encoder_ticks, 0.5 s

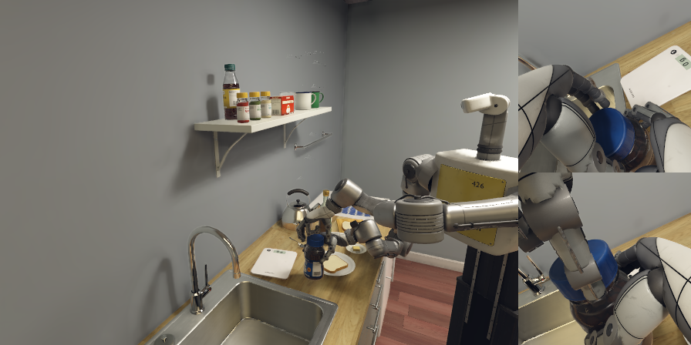R joints -5 14 -27 128 -42 -75 121, 537 -260 1063, 82 23 -52, 28 -96 0, 68, tips 12 8 134, 25 91 136, 7 94 135, -11 90 132. L joints 92 9 -87 100 48 -72 88, 530 -264 1132, 1 0 -100, -85 52 -1, 74, tips 11 -5 134, 26 -95 136, 6 -96 135, -11 -43 67. Torso joints 877. Camera 1035 656 1697, -29 -92 -27, -95 31 -4
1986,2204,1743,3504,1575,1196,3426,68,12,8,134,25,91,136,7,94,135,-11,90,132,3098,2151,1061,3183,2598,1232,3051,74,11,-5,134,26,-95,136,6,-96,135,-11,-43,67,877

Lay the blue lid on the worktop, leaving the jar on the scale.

1984,2203,1744,3505,1574,1197,3425,54,9,41,129,24,73,134,7,82,133,-10,84,131,3119,2223,1041,3155,2819,1568,2494,74,11,-5,134,26,-96,136,7,-96,135,-11,-43,71,879
